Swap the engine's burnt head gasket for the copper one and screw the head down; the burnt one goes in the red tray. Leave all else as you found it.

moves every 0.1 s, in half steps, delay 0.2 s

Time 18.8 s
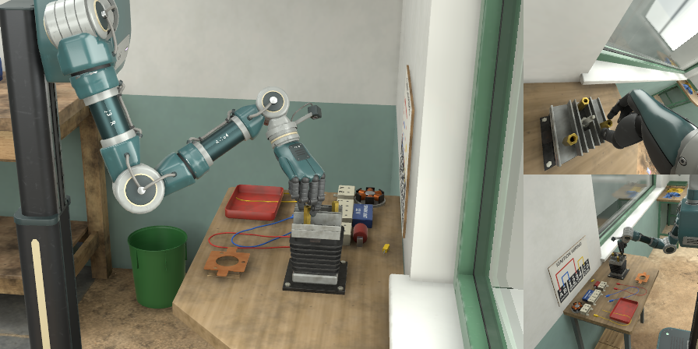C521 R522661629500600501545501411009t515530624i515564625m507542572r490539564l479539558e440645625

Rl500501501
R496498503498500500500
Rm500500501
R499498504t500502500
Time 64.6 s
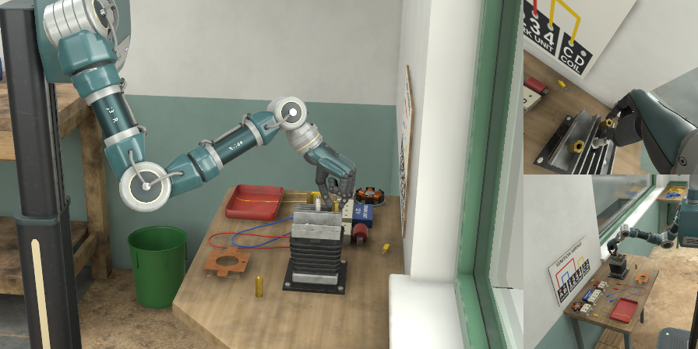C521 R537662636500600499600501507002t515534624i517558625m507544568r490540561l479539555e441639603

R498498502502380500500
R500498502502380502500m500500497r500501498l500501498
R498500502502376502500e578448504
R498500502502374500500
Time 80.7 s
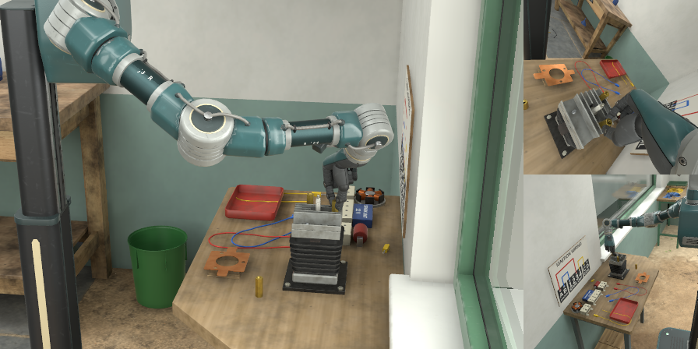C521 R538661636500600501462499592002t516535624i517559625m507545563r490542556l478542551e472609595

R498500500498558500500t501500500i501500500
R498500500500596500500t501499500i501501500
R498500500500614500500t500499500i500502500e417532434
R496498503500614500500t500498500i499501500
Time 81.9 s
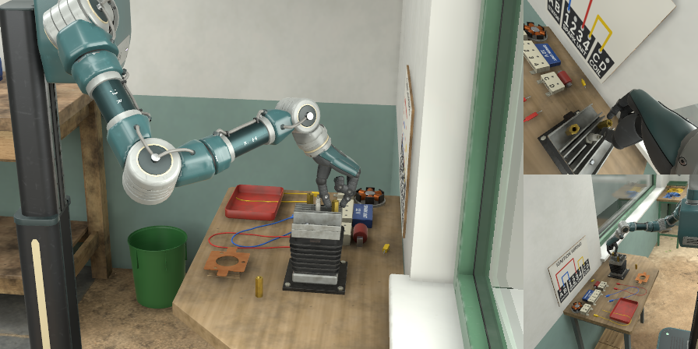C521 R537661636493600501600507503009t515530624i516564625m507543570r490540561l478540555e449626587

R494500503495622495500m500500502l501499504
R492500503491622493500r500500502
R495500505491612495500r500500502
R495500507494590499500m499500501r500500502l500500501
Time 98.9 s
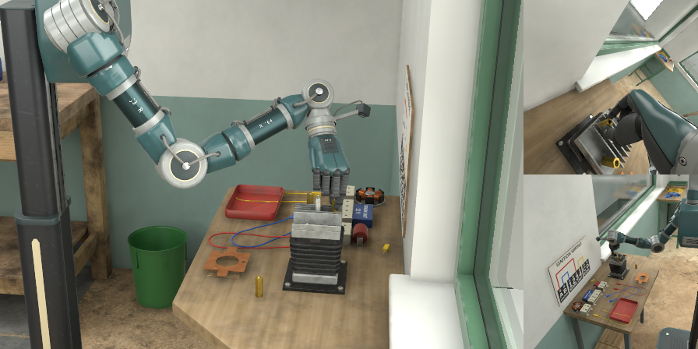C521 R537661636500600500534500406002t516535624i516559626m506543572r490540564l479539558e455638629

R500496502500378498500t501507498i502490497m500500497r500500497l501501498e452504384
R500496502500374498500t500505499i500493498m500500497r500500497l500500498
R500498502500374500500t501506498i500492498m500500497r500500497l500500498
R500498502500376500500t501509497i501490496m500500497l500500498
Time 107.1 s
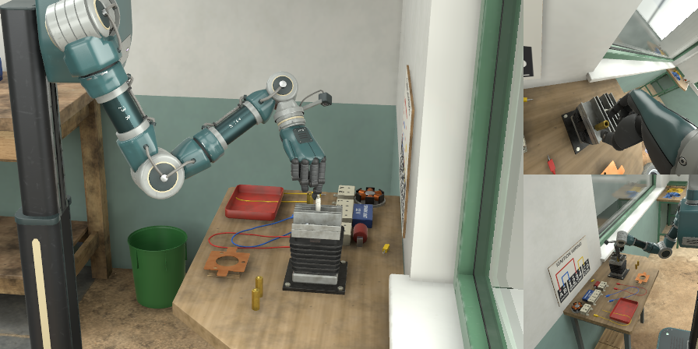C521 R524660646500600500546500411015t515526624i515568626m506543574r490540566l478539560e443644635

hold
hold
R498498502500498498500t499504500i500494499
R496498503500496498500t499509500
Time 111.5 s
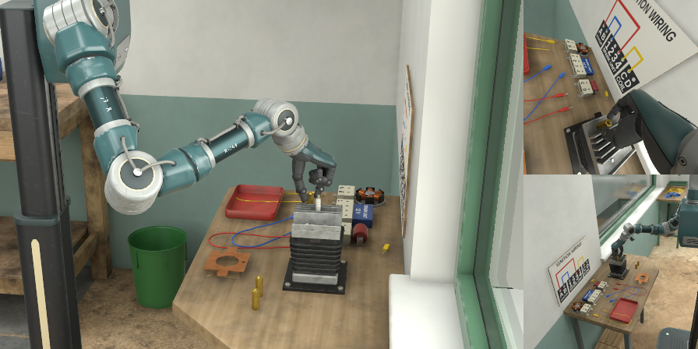C521 R525661647499600501593501536009t515530624i516564625m506544568r490540561l478540555e438635591

R496500503498626500500m500500502r500500502
R495500505498624502500m500500502r500500502
R495500505498608502500m500500502r500500502l501500501
R495500505498582502500m500500502l501500501
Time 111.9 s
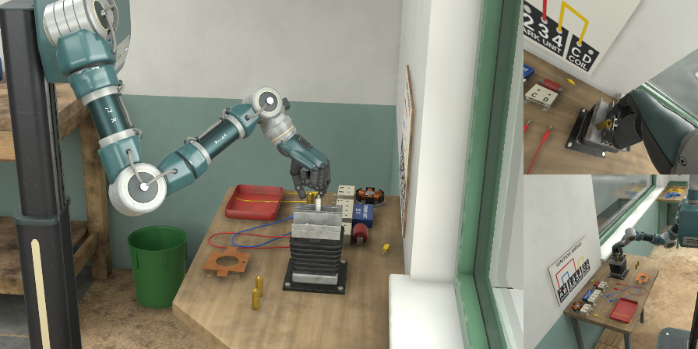C521 R525661647501600501587500451009t515530624i515564625m506543570r490540565l478540557e440644616

R496500503498550502500m500500502
Rm500500502l500499501
Rm500500502
R496498503498500500500
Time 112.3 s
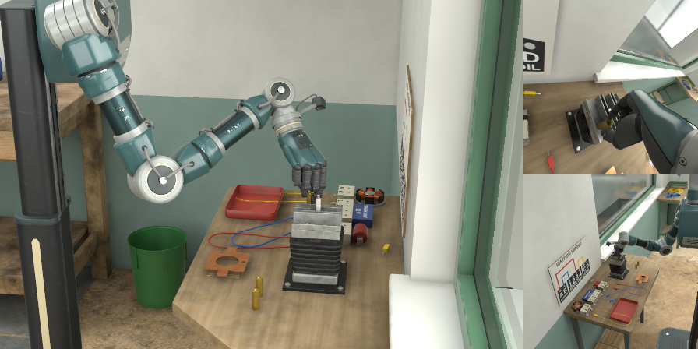C521 R525661647501600501552501415009t515530624i515564625m506543572r490540566l479540559e444644628

hold
hold
Rt500504500i500496500
R498500502500498500500
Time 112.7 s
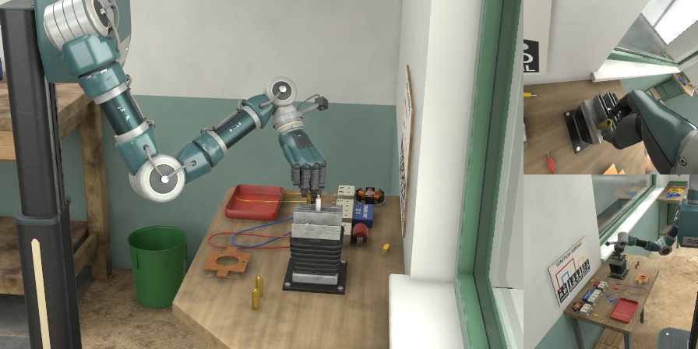C521 R524661647500600500552500414009t515530624i515564625m506543574r490540566l478539559e445644628

R498500502500494500500i500496500
R496500503500492500500t500503500i500496500
R496500503500476500500t500502499i500496499
R498498502500454500500t501509497i502490496m500500498r500500497l501501498e486500450
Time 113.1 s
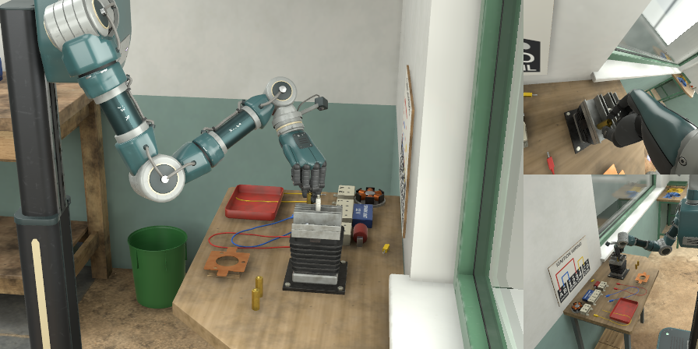C521 R525661647500600500554500416004t515533624i515561626m506543574r490540566l478539559e444644627

R500498500500424500500t502514495i503484494m500500497
R500498500500396498500t501514495m500500497r500500497l501501497
R500498502500380498500t501515495m500500497r500500497e473474375
R500498502500374498500m500500497r500500497l500500498
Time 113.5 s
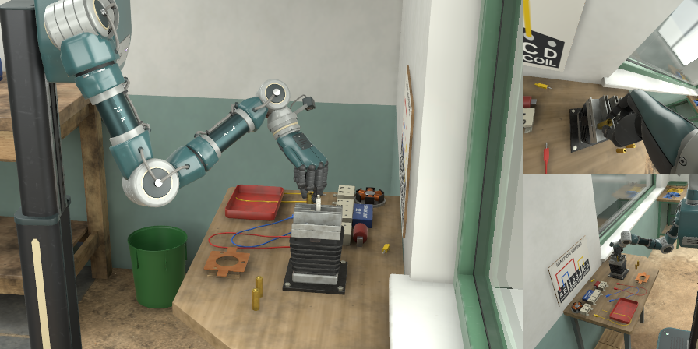C521 R525661647499600500582500443001t516535624i516559625m506543572r490540564l479540557e439643613

R503498504500374500500t501514495m500500497r500500497l500500498
R501498504502374500500m500500497r500500497l500500498
R501498504502378500500
R500498502502382500500m500500497r500501497l500501498e541440449
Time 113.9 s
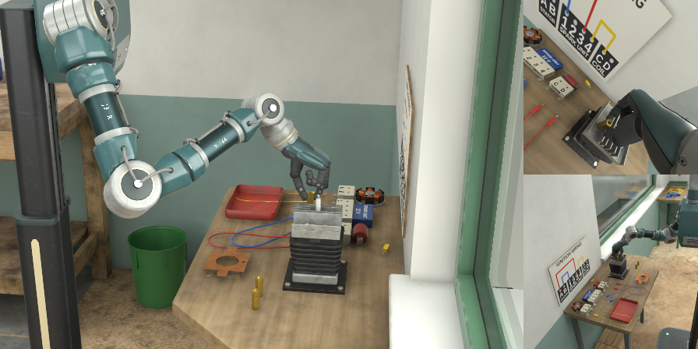C521 R525662647500600499592501538001t516535623i516558625m507544568r490540560l479540554e439633589

R500498502502384500500
R500498502502382502500m500500497l500501498
R500498502502380502500
R501500504502376500500m500501498r500501499
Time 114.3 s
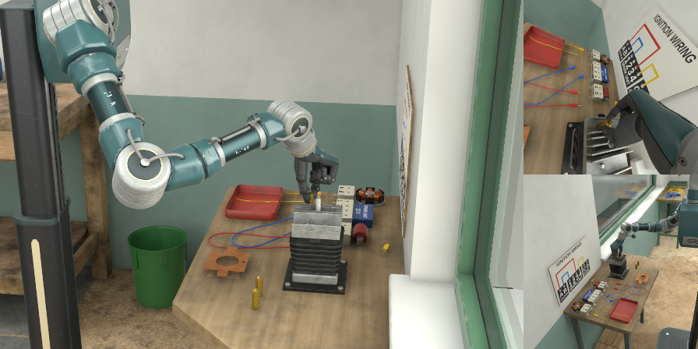C521 R525662646500600499544501590001t516535623i516559625m507544565r490541557l478541552e449622583

R499500504500374500500
R499498504500376500500
R498498502500400502500m500501500r500501499
R498498502498446502500
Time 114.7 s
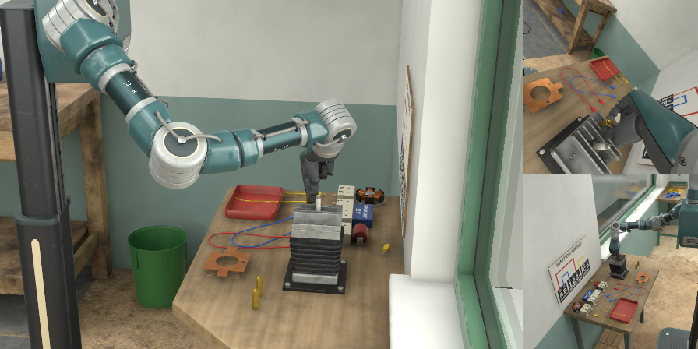C521 R525661647501600500460500592002t516535623i516559625m507545563r490542556l478541551e467615594

R498498502498482500500
hold
hold
R498500502498508500500t500508498i501491497
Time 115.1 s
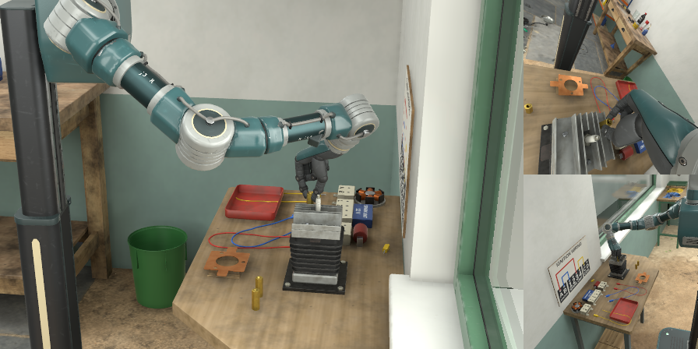C521 R525661647500600501431500572002t516535623i516559625m507545563r490543556l478541551e471612598

R498500502498522500500t500501500i500499500
R498500500500560500500t500499500i500501500
R500500500500598500500t500499500i500502500
R498500498500620500500t500498500i500502500
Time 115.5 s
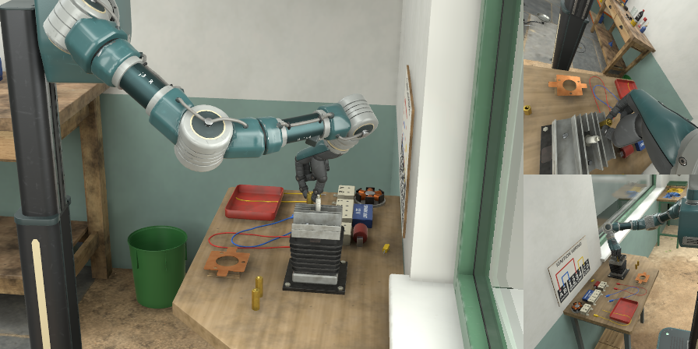C521 R525661647500600500439500579004t516534624i516560625m507545563r490543556l478541551e468614595

R496498501500624500500
R496498503500622500500
R497498505500618498500e419546484
R497498505500618498500i500501500m500500502r500499502l500499501e425558512
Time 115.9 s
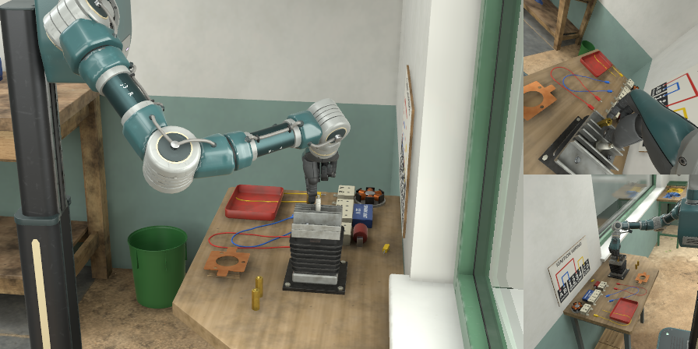C521 R525662646499600500518501598007t516532624i516562626m507545563r490543556l478541551e451621583

R497498505500618498500t499499500i499501500m500501504r500497503l501498503
R499498504500620498500t499498501m500499506r500498506l501498505e456560553
R498500502500624498500
R496500503500626500500t500499500l500500503
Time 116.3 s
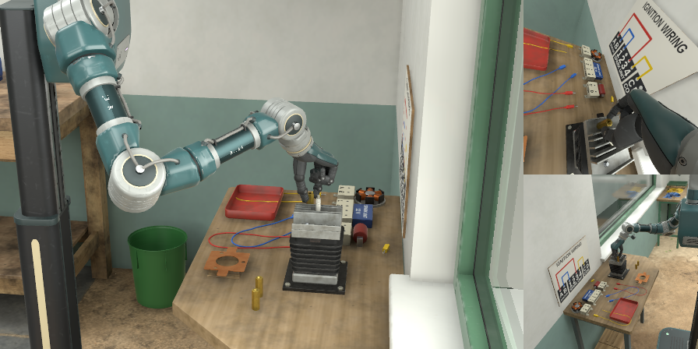C521 R525661647499600500590500544009t516531624i515563626m507545567r490540559l479539554e439633589

R496498503498626500500m500500502r500500503l500500503
R496498503498626500500l500500502e523534622
R495500505498624500500i500501500m499500502r500500502l500500502e538516616
R495500505498604500500m499500502r500500502
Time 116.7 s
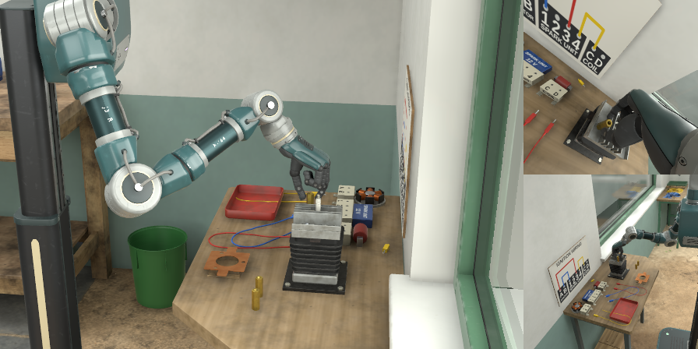C521 R525661647500600501595500469009t515530624i515564626m507544570r490540563l478539558e438643611

R495500505498580502500m500500502
R494500503498548502500m500500502
Rm500500502
hold
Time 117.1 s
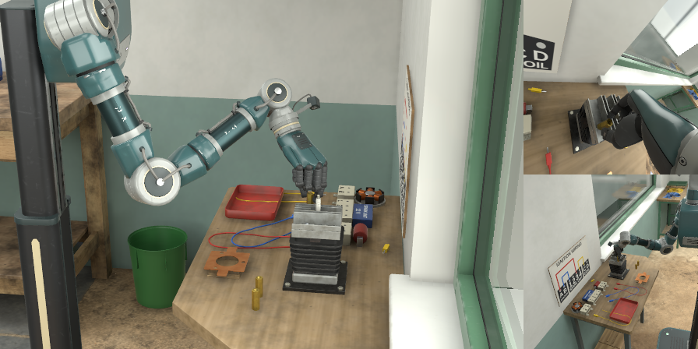C521 R524661647501600501555501416010t515530624i515565626m506544572r490540566l478539559e444644627

Rm500499501
Ri500498500
R498500502498498500500t499504500i500494500
hold
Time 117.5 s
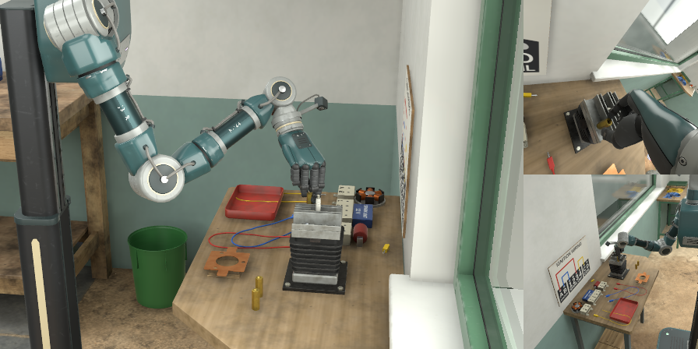C521 R524661647500600500552500414009t515530624i515565626m506544574r490540566l478539559e444644628

R498498502500496500500i501495500
R498498502500492500500t500503500i500499499
R498498502500474500500t501504499i501492498
R498500502500450500500t501510496i502486495m500500497r500500497l501500498e486500448
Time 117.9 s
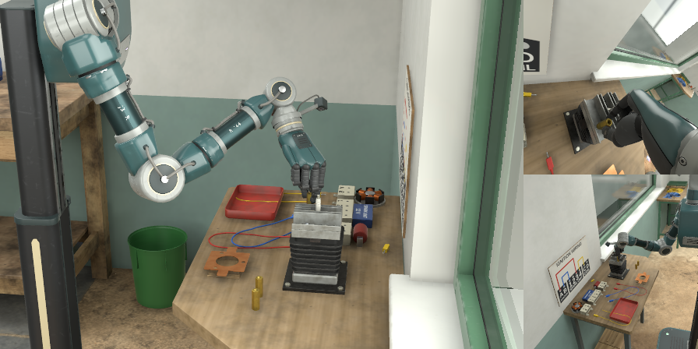C521 R524661647500600500554500416004t515533624i516561626m506543574r490540566l478539559e444644627

R500500502500420500500t502515494i503482493
R500498502500394500500m500500497r500500497l501501497
R500498502500378500500t501515495m500500497r500500497e473472375
R500498502500374498500i503484494m500500497r500500497l500500498
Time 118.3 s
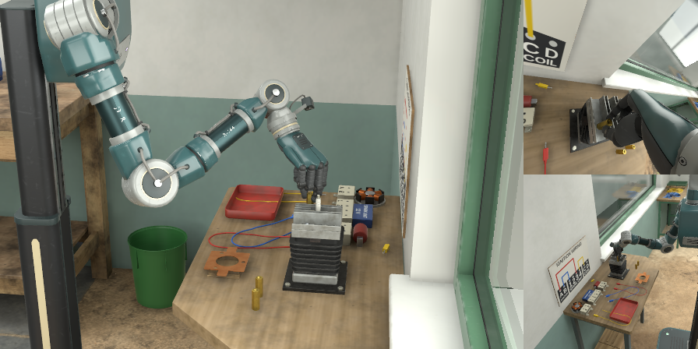C521 R525661647500600500584500445002t515534623i516558625m506543571r490540563l479539557e440643612

R501498504500374500500m500500497r500500497l500500498
R499498504502374500500
R498498502502378500500m500500497r500501497l500501498
R500498502502384500500
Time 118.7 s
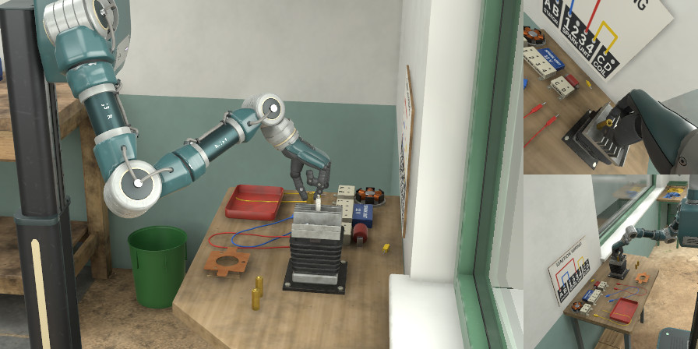C521 R525661647500600499591501541002t515534623i516558625m506544568r491540560l479540554e439632589

R500498502502386502500t502515495m500500497l500501498e554454484
R500498502502386502500m500500497r499501498l500501498
R498500502502384500500
R498500502500378500500m500501499r499501499
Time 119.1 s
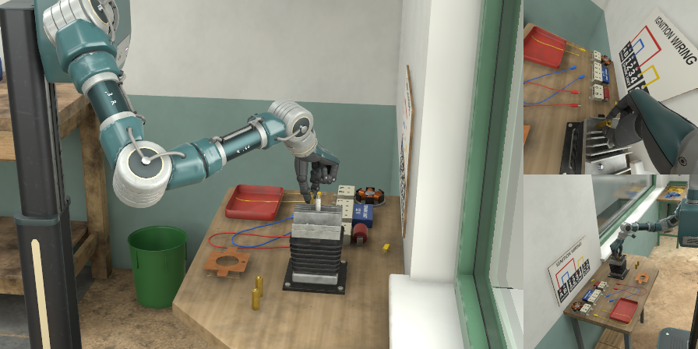C521 R525661647500600500542500591002t515534624i516558625m507544565r491541557l478541552e450622583

R498500502500376500500
R498500502498378502500
R498498502498400502500
R498498500498444502500
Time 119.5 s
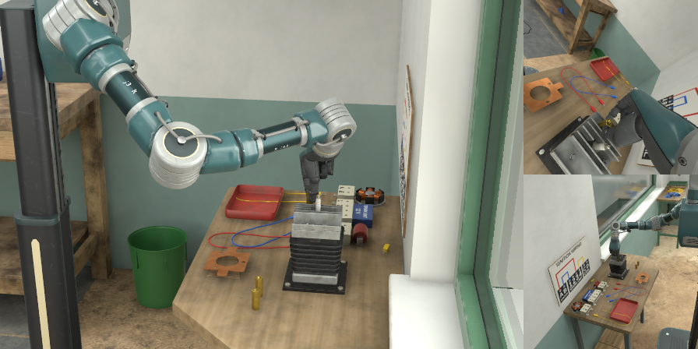C521 R525661647501600501450500587002t516535624i516558625m507545563r490542556l478542551e467615594

hold
R498500500
hold
R498500500498504500500t500508498i501491497r500501500
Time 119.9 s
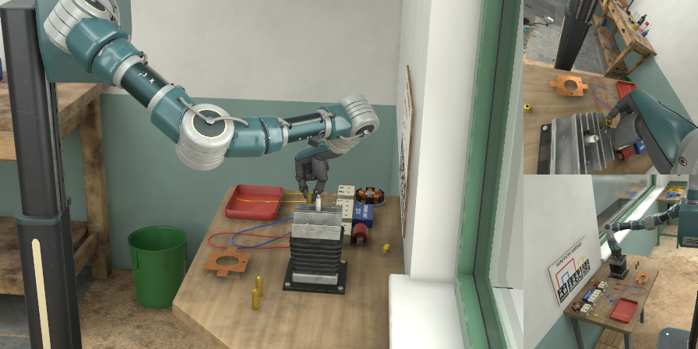C521 R525661647500600501431499572002t516535624i516558625m507545563r490542556l478542551e471612598

R498500500498512500500t500501500i500499500r500500499
R498500500500536498500t500499500i500501500r500499500
R498502500500574498500t500498500i500501500r500499500
R498502500500606500500t500498500i500501500
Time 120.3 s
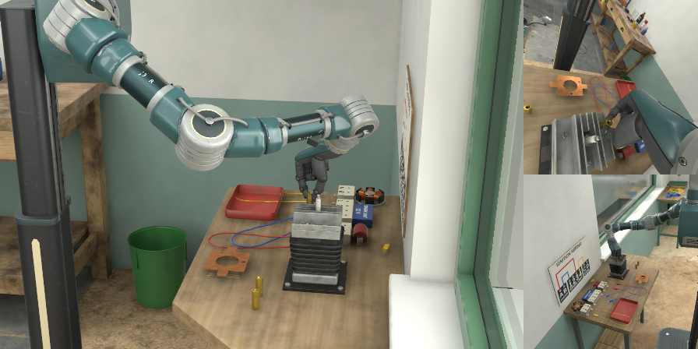C521 R525661647499600500435499576003t516534624i516560626m507545563r490542556l478542551e469614597

R498498500500620500500t501497500i500501500r500501500
R498496500500622500500i500501499
R496496503500620500500t501500500
R497498505500618500500t500501500e424546490
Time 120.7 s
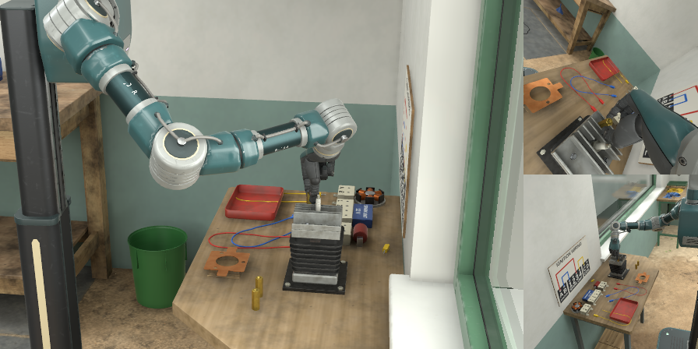C521 R525662646500600500503500600007t516531624i516562626m507545563r490542556l478542551e453621585

R499498504500616498500e432560519
R497498505500618498500i500501500m500500501r500500501l500500501
R499498504500620498500t499499500i499501500m500500502r500500503l500499504
R499498504500622498500r500500504e475562587
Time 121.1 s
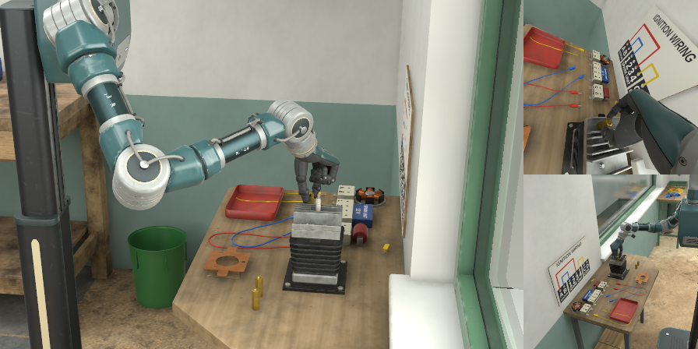C521 R525661646499600500582501557008t516532624i516563625m507545563r490542556l478542551e440631586

R498500502500622498500m500499507r500499502l500500503
R494500503498624500500t500499500m500500505r500499505l501499504
R494500503498624502500t500499500m500500503r500499505e528530619
R495498505498616502500m500500502l501499503e541512607
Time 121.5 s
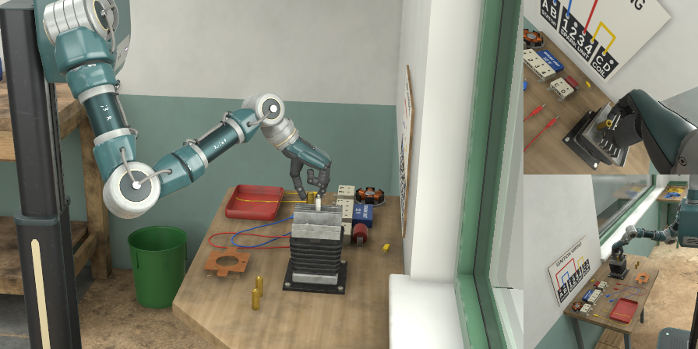C521 R525661646500600501597500475009t515530624i515564625m507544569r490541561l478541556e437642607

R497498505498594500500r500500502
R497498505498566500500m500500502r500500502
R494500503498536502500m500500502l500499501
Rm499500502
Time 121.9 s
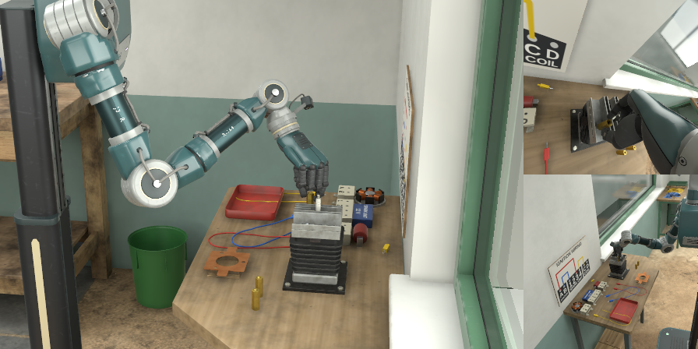C521 R525661647501600501564500423009t515530624i515564625m507544571r490540565l479540559e443644625

R496500503m499500502
R499500504498498500500m500500502
hold
hold
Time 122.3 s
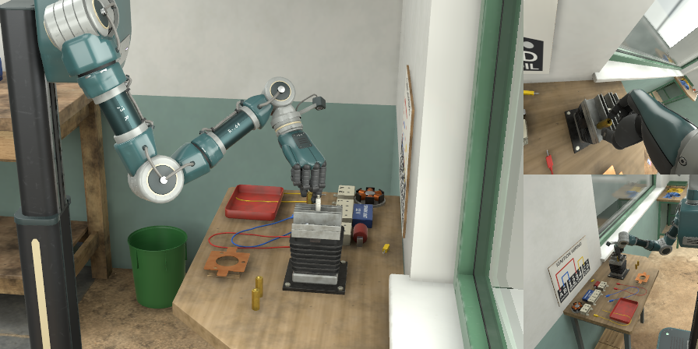C521 R524661647500600500556500417009t515530624i515564625m506543573r490540566l478539560e444644627

R498498502t500502500i500497500
R498498502500498500500t499503500i500496500
R498498502500494500500i500496500
R498500502500488500500t500503500i501496500
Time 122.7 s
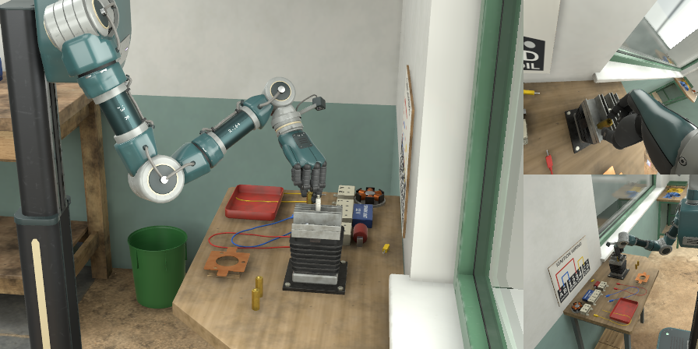C521 R524661647500600500556500417007t515531624i515562625m507543574r490540566l478539560e444644626

R498500502500470500500t500503501i500501500
R498500500500446500500i500501500e483500442
R498498500500414498500t500502499i500495499
R500498500500390498500t501508497i502488497m500500497r500500497l501501498
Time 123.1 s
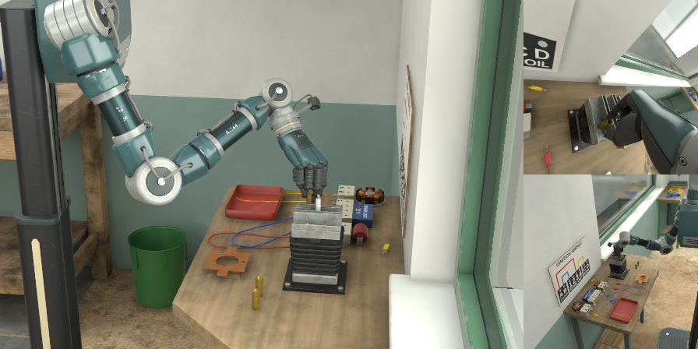C521 R525661647500600500573500431004t515534625i516562626m507543574r490540566l478539560e442644620

R500498500500378500500t502515494i503482494e478464372
R500498502500374500500m500500497r500500497l501500497
R500496502502372500500t501516494i503483494m500500497r500500497l501500497
R500498502502374500500m500500497r500500497
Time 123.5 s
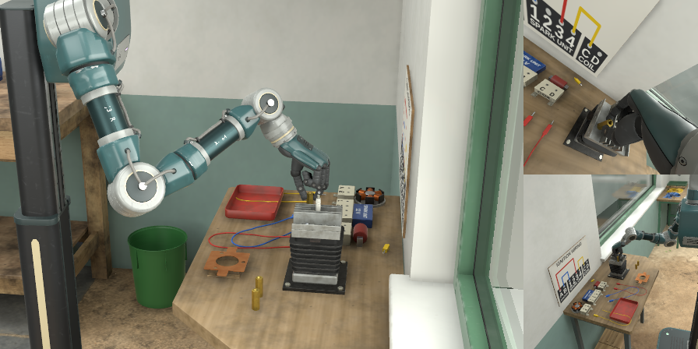C521 R525662647499600499599501517002t516534624i516558625m507544571r490540563l479539557e438638597

R500498502502378500500m500500497r500500497l500500498
R500498502502382500500m500500497r500500497l500500498e547446466
R500498500502384500500
R500498500502382500500m500500497r500501497l500501498
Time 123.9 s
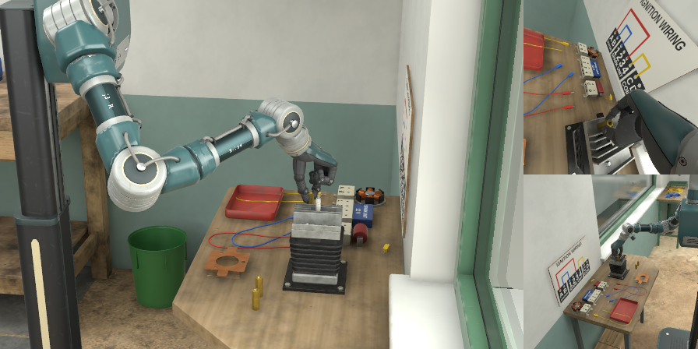C521 R525662647500600499560501580002t515535624i517558625m507544568r490540560l479539554e445625583

R500498502502378500500
R500498502502376502500m500500497l500501498
R500498502500380502500
R500498502500388500500m500501498r499501499l500501499
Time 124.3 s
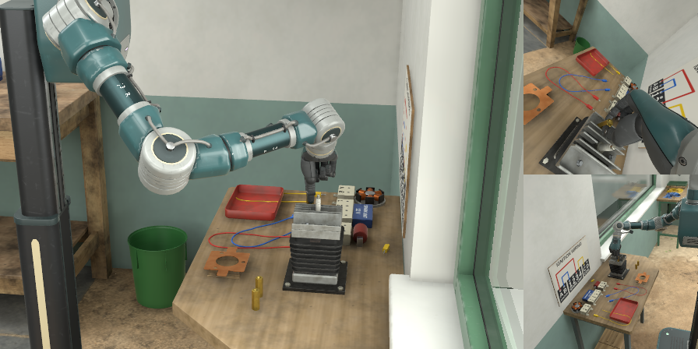C521 R525662647500600500481500598002t515535624i517558626m507544564r490541557l479541552e460618589

R498498502500420500500
R498498502500462500500
Rr500502499
hold
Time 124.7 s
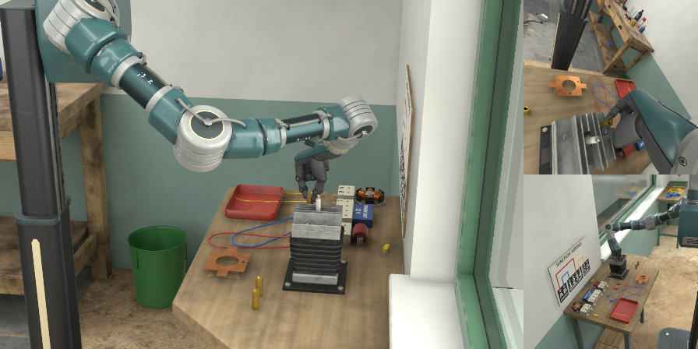C521 R525661647500600501431499573002t516535624i517558626m507545563r490542556l478541551e471612598

R500498502t501514495i501485494
R500498502498506500500t501506499i500493498r500499500
R500498502498514500500t500499500i501500500
R500500502498548498500t500499500i501501500
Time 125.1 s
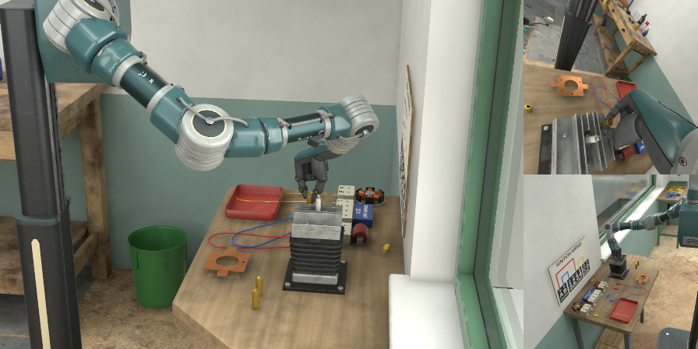C521 R525661647499600501432499573002t515535624i516559626m507545563r490543556l478542551e471612598

R500500502500590498500t500498500i500501500
R498500498500616500500t500498500i500502500
R496498499500624500500t500497500i500502500
R496498501500624500500t500499500
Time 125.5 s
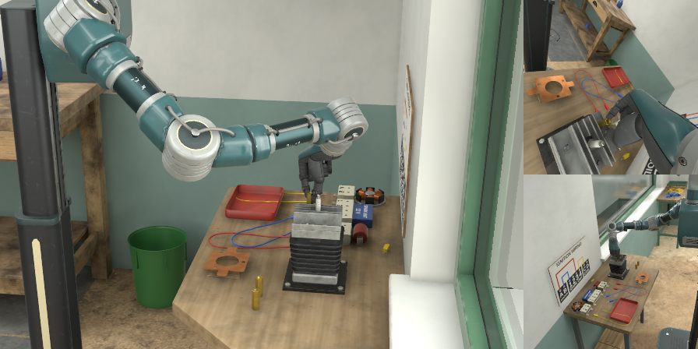C521 R525662647500600500479500598006t515532624i517562626m507545563r490542556l478542551e461618589

R497498505502622498500i500501499e415546477
R499498504502620498500i499502500m500499503r500499502l500499502e424556504
R497498505500620498500t500499500m500499506r500498506l500499503
R498496502500620498500i499501500l501497504e453558548
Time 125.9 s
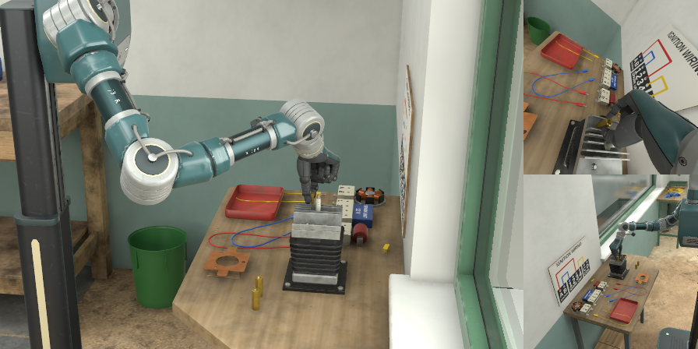C521 R525662646499600500560500580008t515531624i517563625m507544563r490542556l478541551e444627584

R496498503500622498500m500501505l501499505
R496500503500626500500i499500499m500501504r500500502
R496500503500628500500i499500500r500500502l500500503
R496498503498628500500m499500502r500500502
